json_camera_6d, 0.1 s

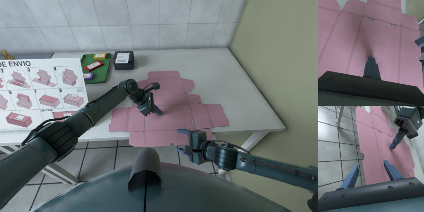R 91 144 617, -52 -4 85, -6 -99 -8, 72. L 2 31 711, 59 50 64, 6 76 -65, 0. Base. Head -4 49. Camera 1397, 0 -65 -76
{"right": {"position": [0.091, 0.144, 0.617], "rotation": [-0.849, 0.096, -0.519, -0.061, -0.995, -0.083], "gripper": 0.072}, "left": {"position": [0.002, 0.031, 0.711], "rotation": [0.808, -0.415, -0.418, 0.057, 0.762, -0.645], "gripper": 0.000}, "base": [0.000, 0.000, 0.000], "head": [-0.064, 0.860]}

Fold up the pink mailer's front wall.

{"right": {"position": [0.091, 0.139, 0.618], "rotation": [-0.854, 0.091, -0.513, -0.056, -0.995, -0.083], "gripper": 0.055}, "left": {"position": [0.001, 0.036, 0.716], "rotation": [0.813, -0.414, -0.410, 0.060, 0.760, -0.648], "gripper": 0.000}, "base": [0.000, 0.000, 0.000], "head": [-0.064, 0.858]}
